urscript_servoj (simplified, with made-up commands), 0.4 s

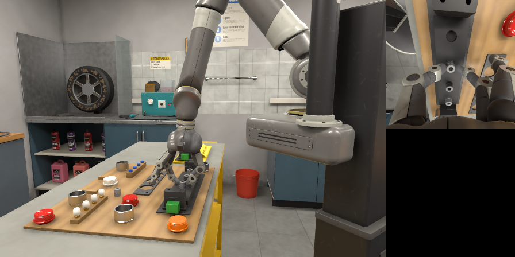R joints -34 30 7 135 -22 13 8, 352 250 63, 5 4 -100, 68 73 7, 19, tips 0 -22 175, 30 95 176, 0 21 178, -30 100 175. Torso joints 859. Base. Camera -387 689 369, 83 -54 -15, -55 -84 -1
servoj([-0.5987, 0.5306, 0.1180, 2.3608, -0.3795, 0.2239, 0.1332])
rq_move(223)
set_thumb([0.000, -0.022, 0.175])
set_index([0.030, 0.095, 0.176])
set_middle([0.000, 0.021, 0.178])
set_ring([-0.030, 0.100, 0.175])
set_torso([0.859])
set_base([0.000, 0.000, 0.0000])

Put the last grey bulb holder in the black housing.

servoj([-0.5775, 0.4962, 0.1401, 2.3676, -0.3778, 0.2571, 0.1127])
rq_move(204)
set_thumb([0.000, -0.028, 0.175])
set_index([0.030, 0.116, 0.165])
set_middle([0.000, 0.026, 0.178])
set_ring([-0.030, 0.121, 0.160])
set_base([0.000, 0.000, 0.0003])
